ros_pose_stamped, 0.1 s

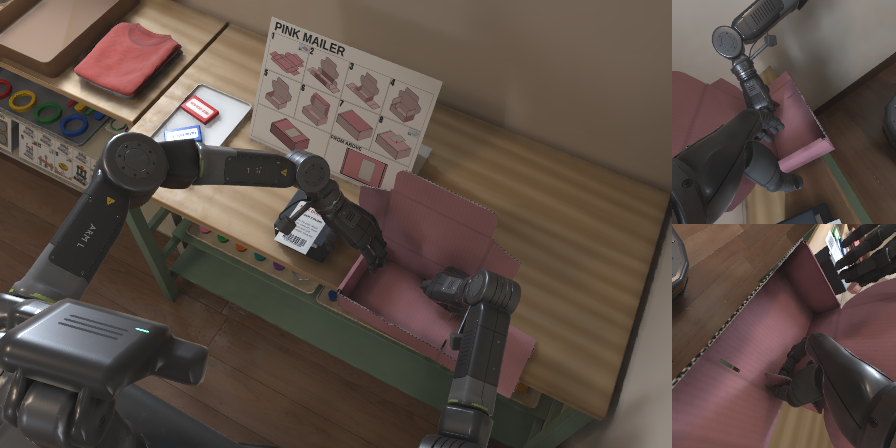R 583 -219 766, 24 -22 -95, 14 97 -19, 26, tips 13 26 125, 20 39 114, 8 96 126, -9 34 99, -27 73 109. L 542 -4 864, 2 0 -100, 1 100 0, 82, tips 15 -3 125, 20 -99 124, 4 -100 125, -12 -89 122, -27 -93 108. Base. Camera -8 -250 1924, 48 24 -84, 47 -88 1
right_pose: {position: {x: 0.5828, y: -0.2186, z: 0.7662}, orientation: {x: 0.058, y: 0.985, z: -0.103, w: 0.126}}
right_gripper: {position: 0.0263}
right_thumb: {thumb_x: 0.0130, thumb_y: 0.0260, thumb_z: 0.1255}
right_index: {index_x: 0.0198, index_y: 0.0390, index_z: 0.1138}
right_middle: {middle_x: 0.0079, middle_y: 0.0955, middle_z: 0.1265}
right_ring: {ring_x: -0.0089, ring_y: 0.0338, ring_z: 0.0986}
right_little: {little_x: -0.0271, little_y: 0.0734, little_z: 0.1087}
left_pose: {position: {x: 0.5416, y: -0.0037, z: 0.8643}, orientation: {x: 0.005, y: 1.000, z: -0.002, w: 0.008}}
left_gripper: {position: 0.0815}
left_thumb: {thumb_x: 0.0147, thumb_y: -0.0030, thumb_z: 0.1249}
left_index: {index_x: 0.0203, index_y: -0.0991, index_z: 0.1243}
left_middle: {middle_x: 0.0041, middle_y: -0.0999, middle_z: 0.1251}
left_ring: {ring_x: -0.0124, ring_y: -0.0891, ring_z: 0.1222}
left_little: {little_x: -0.0274, little_y: -0.0932, little_z: 0.1076}
base: {forward: 0.0000, left: 0.0000, turn_left: 0.000}

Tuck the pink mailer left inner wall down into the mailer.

right_pose: {position: {x: 0.5815, y: -0.2217, z: 0.7601}, orientation: {x: 0.055, y: 0.985, z: -0.113, w: 0.121}}
right_gripper: {position: 0.0114}
right_thumb: {thumb_x: 0.0111, thumb_y: 0.0442, thumb_z: 0.1205}
right_index: {index_x: 0.0209, index_y: 0.0333, index_z: 0.1099}
right_middle: {middle_x: 0.0100, middle_y: 0.0916, middle_z: 0.1276}
right_ring: {ring_x: -0.0082, ring_y: 0.0303, ring_z: 0.0952}
right_little: {little_x: -0.0273, little_y: 0.0735, little_z: 0.1087}
left_pose: {position: {x: 0.5501, y: -0.0365, z: 0.8642}, orientation: {x: 0.005, y: 0.999, z: -0.003, w: 0.039}}
left_gripper: {position: 0.0838}
left_thumb: {thumb_x: 0.0148, thumb_y: 0.0019, thumb_z: 0.1248}
left_index: {index_x: 0.0213, index_y: -0.0961, index_z: 0.1253}
left_middle: {middle_x: 0.0041, middle_y: -0.0970, middle_z: 0.1251}
left_ring: {ring_x: -0.0122, ring_y: -0.0969, ring_z: 0.1211}
left_little: {little_x: -0.0274, little_y: -0.0973, little_z: 0.1066}
